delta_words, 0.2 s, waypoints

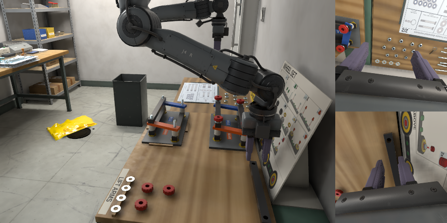R 247 400 639, 0 100 0, 98 0 -18, 32. L 227 217 1240, 0 100 0, 19 0 98, 94. Base. Camera 1267, 0 38 92, 100 1 0

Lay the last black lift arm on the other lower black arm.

R left 5 down 9 near 29 tipaway 0 L near 1 B500500500
